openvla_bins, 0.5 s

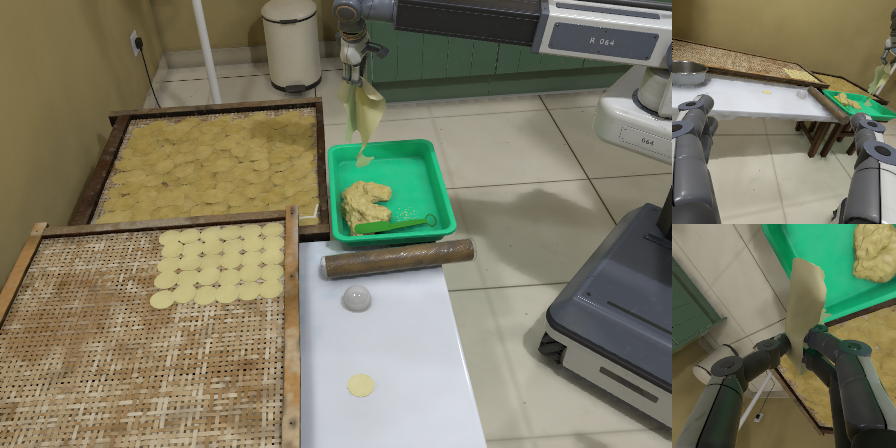R 59 -367 1497, 12 42 90, -42 84 -33, 0, tips 0 -1 144, 12 11 146, -12 11 147. L 620 173 943, -97 -6 25, 20 -78 60, 126, tips 0 75 145, 12 -74 147, -12 -74 147. Camera 1010, -5 -75 -66

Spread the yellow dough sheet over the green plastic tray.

132 168 124 129 127 119 0 128 128 128 128 128 128 128 128 128 128 128 128 128 128 128 255 128 128 128 128 128 128 128 128 128
